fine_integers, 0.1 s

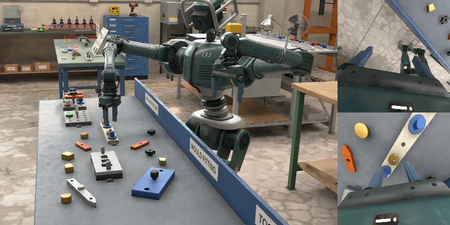R 483 -197 86, 1 1 -100, -96 -30 -1, 55. L 339 359 285, 0 0 -100, 0 -100 0, 110. Base. Camera 1603 1337 666, -67 -69 -27, -72 69 2
48321,-19680,8618,-25207,18581,-79,5537,33902,35862,28489,31409,27,16,11000,0,0,0

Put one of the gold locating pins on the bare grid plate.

48342,-19779,7818,-25204,18583,-70,5537,33900,35852,28502,31408,27,18,11000,-5,21,-1
